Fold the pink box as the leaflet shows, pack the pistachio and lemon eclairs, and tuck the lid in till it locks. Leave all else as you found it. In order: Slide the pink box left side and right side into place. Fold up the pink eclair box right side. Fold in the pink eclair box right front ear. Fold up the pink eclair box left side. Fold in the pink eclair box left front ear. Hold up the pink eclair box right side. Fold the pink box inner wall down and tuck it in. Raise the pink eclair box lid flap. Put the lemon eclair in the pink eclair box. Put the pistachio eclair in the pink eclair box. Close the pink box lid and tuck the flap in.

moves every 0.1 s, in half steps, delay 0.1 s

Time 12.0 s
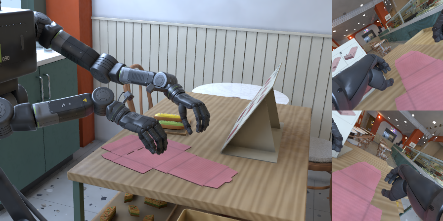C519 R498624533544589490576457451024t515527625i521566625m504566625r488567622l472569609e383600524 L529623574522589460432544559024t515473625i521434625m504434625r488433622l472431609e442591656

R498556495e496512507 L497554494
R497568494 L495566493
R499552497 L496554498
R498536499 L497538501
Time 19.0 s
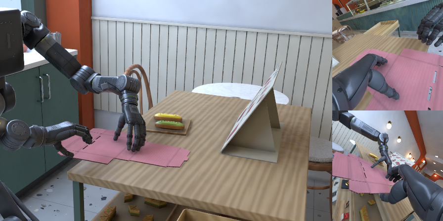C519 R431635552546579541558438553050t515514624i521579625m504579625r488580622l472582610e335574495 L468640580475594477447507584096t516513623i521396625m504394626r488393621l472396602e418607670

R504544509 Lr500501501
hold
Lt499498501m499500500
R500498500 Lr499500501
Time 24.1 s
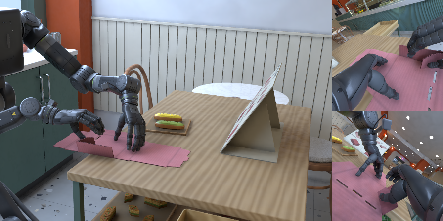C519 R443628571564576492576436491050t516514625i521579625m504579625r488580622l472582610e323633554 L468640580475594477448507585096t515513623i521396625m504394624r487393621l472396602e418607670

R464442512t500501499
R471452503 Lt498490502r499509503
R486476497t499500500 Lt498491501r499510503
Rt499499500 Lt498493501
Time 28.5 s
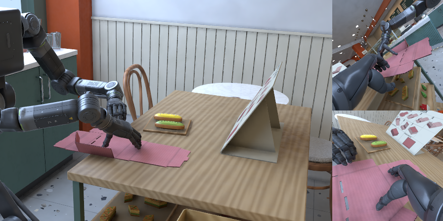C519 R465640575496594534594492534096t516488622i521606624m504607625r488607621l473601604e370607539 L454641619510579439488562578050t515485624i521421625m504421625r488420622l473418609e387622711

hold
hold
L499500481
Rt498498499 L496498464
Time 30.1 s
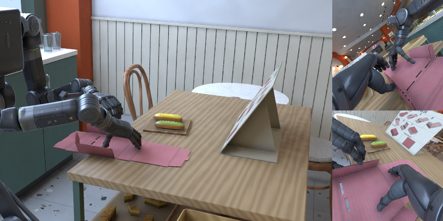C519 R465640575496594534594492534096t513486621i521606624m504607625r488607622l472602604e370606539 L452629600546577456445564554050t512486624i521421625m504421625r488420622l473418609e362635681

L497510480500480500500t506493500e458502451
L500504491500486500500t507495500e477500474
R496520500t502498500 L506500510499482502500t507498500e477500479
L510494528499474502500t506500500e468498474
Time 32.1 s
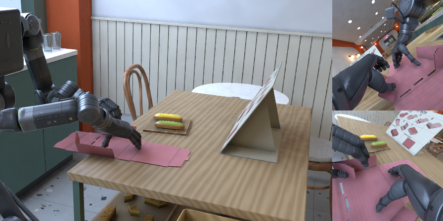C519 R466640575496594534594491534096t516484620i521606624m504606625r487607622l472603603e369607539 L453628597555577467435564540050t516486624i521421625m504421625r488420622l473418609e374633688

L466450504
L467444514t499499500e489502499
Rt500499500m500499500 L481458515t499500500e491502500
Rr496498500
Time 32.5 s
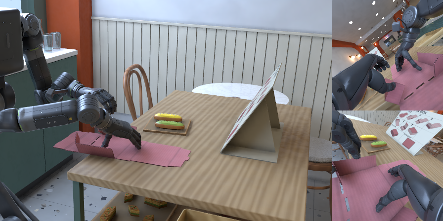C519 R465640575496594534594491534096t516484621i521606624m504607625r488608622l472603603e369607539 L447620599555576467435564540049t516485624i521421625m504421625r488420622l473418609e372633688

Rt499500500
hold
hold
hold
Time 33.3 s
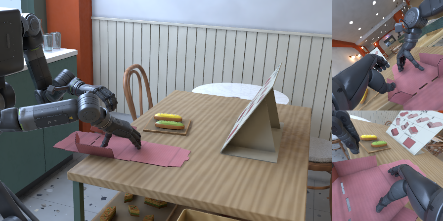C519 R465637575494594534594494534096t515484621i521606624m504606625r484606622l472603603e370606538 L451619602555577467435564540057t515489624i521417625m504417625r488416622l473415609e375632690

R485430490488480505500t500502502m500501500r502500500 L549498544t500502500
R470452475478464507500t500503502 L545498542
R459472462470448509500r503501500 L542500536
R454486455466440509500t500501500 L539508525
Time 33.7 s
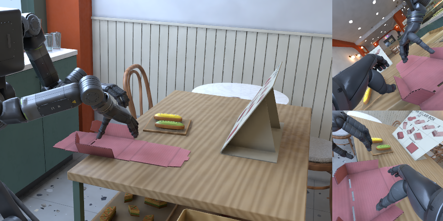C519 R460628570485597519584503554096t515488623i521606624m504606625r487606622l472603603e374598534 L460620610555577466435564541060t515490624i521416625m504416625r488415622l472413609e381629698

R455494458468440510500 L533518511
R463516467476454507500 L525526500
R476534481484472505500 L520530492
R488546496492488502500 L516530486
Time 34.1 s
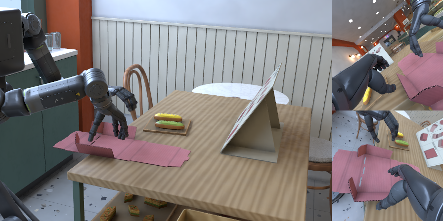C519 R453630563477597496563518576096t515488623i521606624m504607625r488607622l472603603e376593532 L466624611554577466435564541060t515490624i521416625m504416625r488415622l472413609e382628699

R498540512 L512526482
R505526525 L502514474
R509512534 L494506469
R509504530 L487498468
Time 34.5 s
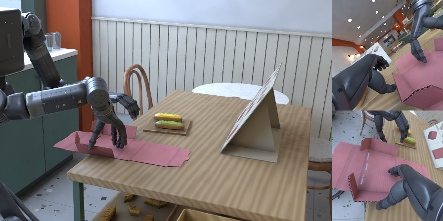C519 R454636566477597494561519577096t515487622i521606624m504607625r488607622l472603603e377595535 L468628606555577466435564540060t515491624i521416625m504416625r488415622l472413609e382630694

R506508523 L488498471500502500500
R502518513 L492498480
R499522506t501503501 L497498494
R496524503 L495496518t502500500
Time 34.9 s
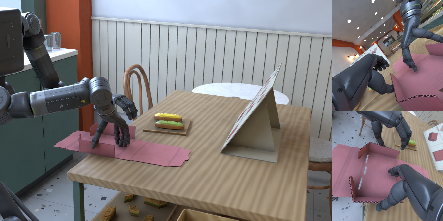C519 R455637570479598495562517577096t515486622i521606624m504602625r488607622l472603603e378595537 L466628602554577466435564541060t514491624i521416625m504416625r488415622l472413609e382630691

Rt501504501m500505500 L492492536
Rm500506500 L483490557499500497500e481492560
Rt501504501m500507500 L469490567497500494500e459492569
Rm500508501 L438500565491500486500e408502562
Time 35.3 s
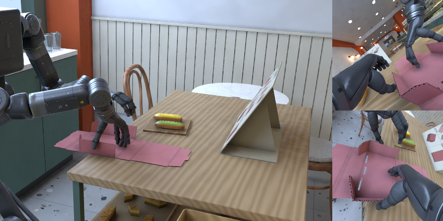C519 R455638570480598495562517577096t516489623i521606624m504602625r488607622l472603603e378595537 L463626612556575465437566541060t516491624i521416625m504416625r488415622l472413609e378629701

Rt500502501m499509501 L409508551486500479500t499500500e358510537
Rt500502500m499511500 L391514544484500475500
Rt500503500m499512500 L389512543483498473500
Rt500503500m500513499 L392514542483498473500
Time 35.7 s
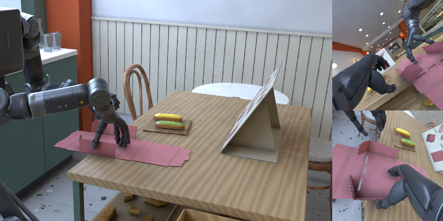C519 R455637570480598496562516577096t515490623i521606624m504602625r488607622l472603603e378596537 L444627621566562458448579533060t515491624i521416625m504416625r488415622l473413609e346630705

Rt500502501 L392518540485500474500
Rt500502501m500514499 L396526538484500475500
L404534531485500476500e367440427
Rt501502500m500514499 L424554514489500483500e426458460
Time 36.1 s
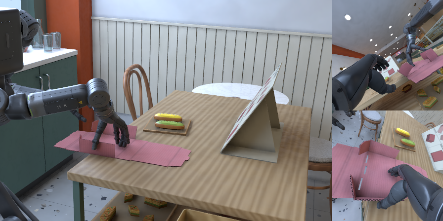C519 R455637569480598496563516576096t515492623i521606624m504604626r488607622l472603603e378596537 L421632629576543452464590523060t515491624i521416625m504416625r488415622l473413609e310620690

Rt501501500m500514499 L445574500e472480494
R500520504496498507500m500514498 L466594487e503502499
Rt502501501 L474606477e521516502
Rm500515498 L480608469e537526504
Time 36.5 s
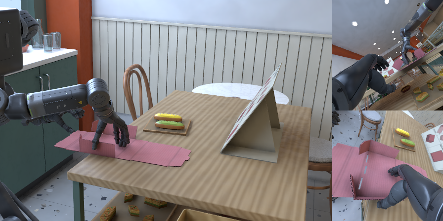C519 R455637569481598496562515577096t515492623i521606624m504605626r488607622l472603603e378596537 L413650626577540451466591522060t515491624i521416625m504416625r488415622l473413609e308619689

Rt501501500m499515497 L483602464500500500500e546530502
Rt501500500 L493582453e548532494
L504558441e550532483
Rm499511498 L516534423e552532475
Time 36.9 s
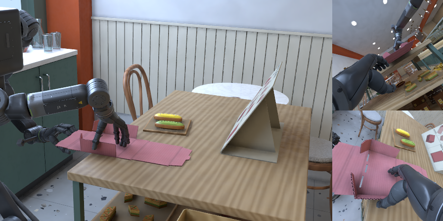C519 R455637570481598496562515577096t516491623i521606624m504609625r488607622l472603603e378596537 L412665616578540451466592522060t515491624i521416625m504416625r488415622l473413609e318625688

Rm499510498 L524518413e556530471
L528508409e560528468
Rt500501500 L528506413e559524466
Rm499509499 L518504444e537514477
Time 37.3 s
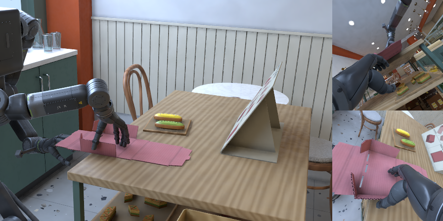C519 R455638569481598496562515577096t516491623i521606624m504609625r488607622l472603603e377596537 L416667601578540452466592522060t515491624i521416625m504416625r488415622l473413609e329631681

Rm499508499 L509500475e516506491
hold
Rm499507500
hold
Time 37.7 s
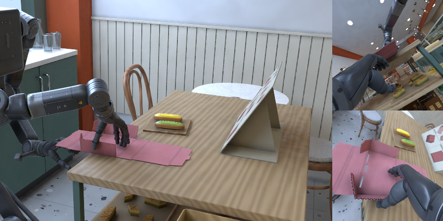C519 R455637570481598496562515577096t516492623i521606624m504609625r488607622l472603603e377596537 L417667597578540451466591522060t515491624i521416625m504416625r488415622l473413609e331631680

hold
Rm499506500 L504502502
R497520501 L505502503
hold
Rm499505500
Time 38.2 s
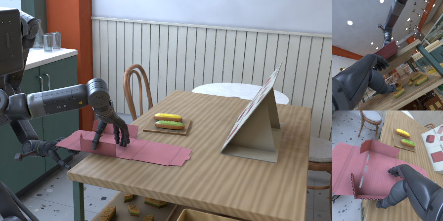C519 R455637570481598496562515577096t516492623i521606624m504608625r488607622l472603603e377596537 L417667598578540451466591522060t515491624i521416625m504416625r488415622l473413609e332631680

hold
hold
Rm499504500
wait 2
Rm499503500
Rt499500500
L503496504
Rm499502500 L506472510502502496500e501498528
L508444520506506494500e500496550
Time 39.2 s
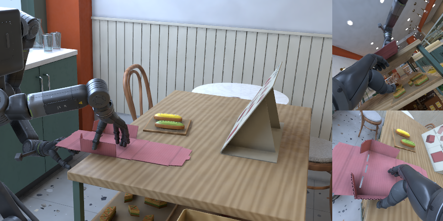C519 R455638570481598496562515577096t515491623i521606624m504608624r488607622l472603603e377596537 L417664599578540451468592523060t515491624i521416625m504416625r488415622l473413609e331631682

Rt500501500m500502501 L509426525506508492500
Rm500501501 L511424526507510490500
L520428526508512484500
Rm500501501 L528434528512516477500
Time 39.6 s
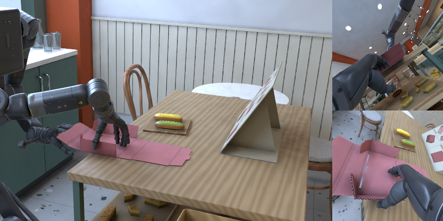C519 R455638570481598496562515577096t515492623i521606624m504608624r488607622l472603603e377596537 L420649604577536448477592531060t515491624i521416625m504416625r488416622l473413609e332630693

Rt501500500 L538440531517522473500
Rm500500502 L544446532520526467500
L543458530524526468500
Rm500498502 L536472526527524467500l499498499
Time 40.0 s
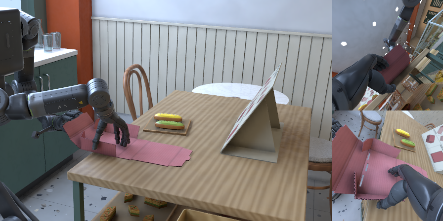C519 R455637570481598496562515577096t516491623i521606624m504608625r488607622l472603603e378596537 L427639609575528440503589546060t515491624i521416625m504416625r488415622l474415610e347628709

L532480524530524469500
L532482524530524469500l498497499
Rm501499502 L532482524530524469500
Rm501498502 L532482524529524468500
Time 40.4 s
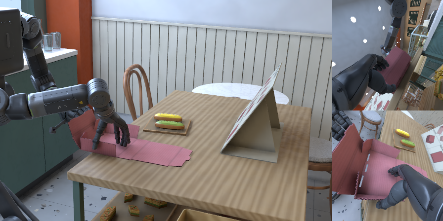C519 R455637570481598496562515577096t516491623i521606624m504608625r488607622l472603603e377596537 L432636614570525433530574560060t515491624i521416625m504416625r488416622l472412609e365621722

L537482520525526470500r499499500l499500500
L542482515517526473500l500501500
L552484509505528478500r499499500
Rt500501500m501498501 L554488501497526485500r499499500
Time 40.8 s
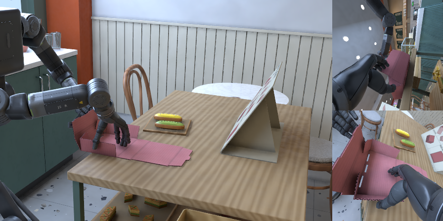C519 R455637570481598496562515577096t516491623i521606624m504607625r488607622l472603603e377596537 L440632616562519424553561558060t515491624i521416625m504416625r488414621l472413609e382612728

L539492498496518491500
L519496499
L504500497
Rm500498502 Lr500501500
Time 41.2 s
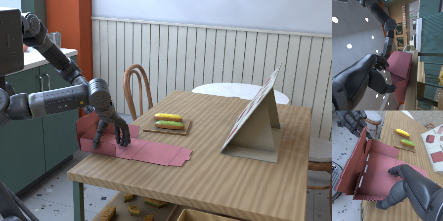C519 R456638570481598496562515577096t516491623i521606624m504607625r488607622l472603603e377596537 L443631616558516420558561554060t515491624i521416625m504415625r487414621l472413609e389611726

Rt499501500
hold
Lm500501500
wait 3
L514496494492516498500
L525494486485528499500
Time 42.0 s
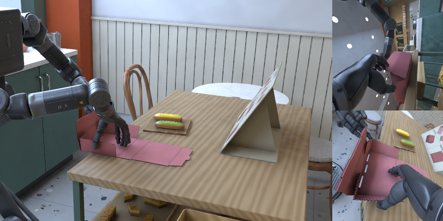C519 R455637570481598496562515577096t515492623i521606624m504607625r488607622l472603603e377596537 L444631616553513416562562548060t515491624i521416625m504416625r487415621l472413609e390611725

L526490477484524500500m499501500
Rm501497501 L512492470490508506500
L498492465495496509500m499500500
L492494464498490508500m500499500
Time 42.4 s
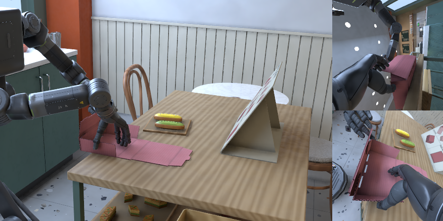C519 R456638570481598496562515577096t515491622i521606624m504606625r488607622l472603603e377596537 L446630611548509412562567541060t514491624i521416625m503416625r487416621l472413609e395613719

L493496476499492506500r501499500
Rm500498502 Lt501499500
Rt501501501 Lt502499500
L502500496t503499500r500500501
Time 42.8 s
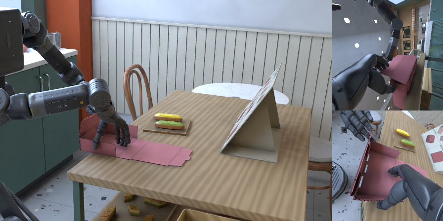C519 R456637570481598496562515577096t515490623i521606624m504607625r488607622l472603603e378596537 L445629609550509414559569542061t514491624i521416625m504415625r488414622l472413609e393614718

hold
Lt503499500m501500500
Lr500501500
Lt503499500
hold
Lm499500500
Rm500497502 L500498496502496505500t503498501r500502500
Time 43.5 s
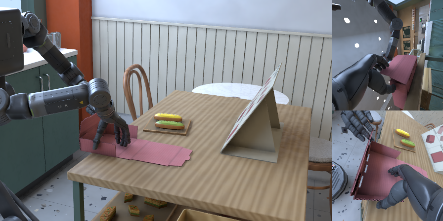C519 R456637570481598496562515577096t515491623i521606624m504607625r488607622l472603603e378596537 L445629609550509414559569542061t515491624i521416625m505415625r488414622l472413609e393614718

L502496492508488515500
L506494489513478527500r499502500
L509492487515474535500
Rt501501500 L510492485516472538500
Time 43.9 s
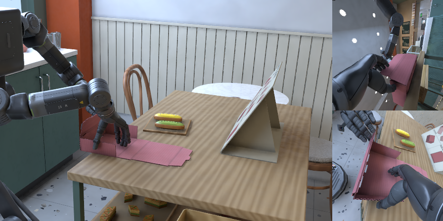C519 R456637570481598496562515577096t515491623i521606624m504607625r488607622l472603603e378596537 L447629608558523422543573553060t515491625i521416625m504415625r487416622l472413609e390614720

L511492483517472536500
Rt501501500 L513494484522474535500t501498499i500502500m500501500r501503500l500504500
L514498482529478531500t500494499i500504500m500502500r501505500l500506500
Rm501497501 L514498482535482528500
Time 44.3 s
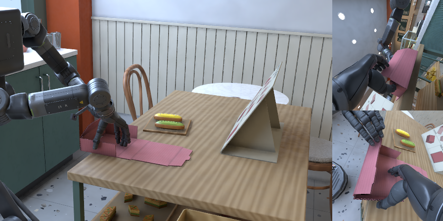C519 R456637570481598496562515577096t516491623i521606624m504607625r488607622l472603603e378596537 L448628606562544435519572567060t515491624i521417625m504416625r487418622l472416609e389614721

L512500482538484527500t501492500i500504500m500503501r500504500l500504500
L511502483540486526500t501491500i500504500m500503500r500503500l500503500
L512506482542490523500t501492500m500503500r500503500l500503500
L511508483543496521500t501495500i500502500m500501500
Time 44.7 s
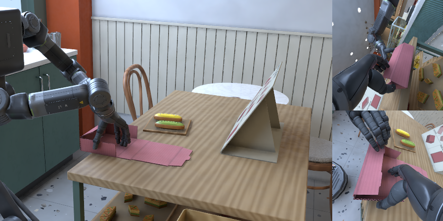C519 R456638570481598496562515577096t516491623i521606624m504606625r488607622l472603603e378596537 L450629604557569456499554584054t514489624i521421625m504419625r488423622l472421609e401608719

Rt500500501 L511506488540500523500t501496500i500500501
Rt499497500 L511506497530504529500t501498500i500499500
Rt499497500m501498502 L512506502518506539500m500499500
Rt499497500 L514506508507508547500t500498500i501501500m500501500r500502500l500502500
